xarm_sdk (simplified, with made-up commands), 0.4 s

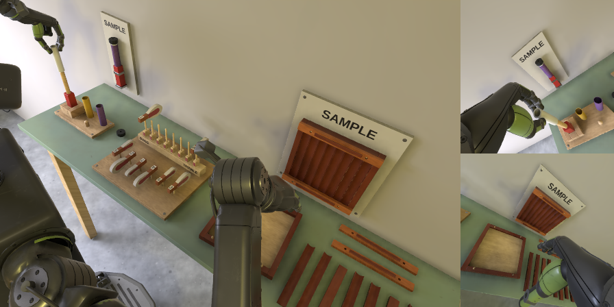R 402 -335 258, 0 -1 -100, 100 0 0, 96, tips 15 -12 123, 21 106 124, 4 106 125, -13 107 122, -28 104 102. L 324 538 269, 4 0 -100, -97 -25 -4, 13, tips 15 -32 124, 24 -61 125, 7 -59 125, -10 -43 56, -22 -42 51. Base. Camera 83 -521 772, 53 48 -70, 74 -67 9
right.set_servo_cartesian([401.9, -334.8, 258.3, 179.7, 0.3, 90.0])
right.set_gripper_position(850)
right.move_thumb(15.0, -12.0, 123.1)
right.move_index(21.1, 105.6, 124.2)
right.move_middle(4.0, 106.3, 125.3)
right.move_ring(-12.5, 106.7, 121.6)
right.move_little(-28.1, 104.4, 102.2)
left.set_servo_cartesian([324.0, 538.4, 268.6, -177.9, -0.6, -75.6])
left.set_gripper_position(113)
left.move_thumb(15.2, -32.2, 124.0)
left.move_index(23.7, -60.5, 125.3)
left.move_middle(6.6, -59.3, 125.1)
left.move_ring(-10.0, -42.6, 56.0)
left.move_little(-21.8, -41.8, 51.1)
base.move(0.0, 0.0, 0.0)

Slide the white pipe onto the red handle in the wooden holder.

left.set_servo_cartesian([323.8, 538.3, 238.7, -177.9, -0.7, -75.6])
left.set_gripper_position(5)
left.move_thumb(17.0, -48.1, 118.7)
left.move_index(22.1, -50.9, 122.2)
left.move_middle(5.7, -52.3, 121.8)
left.move_ring(-10.4, -42.2, 56.4)
left.move_little(-21.3, -41.3, 51.4)
base.move(0.0, 0.1, 0.0)
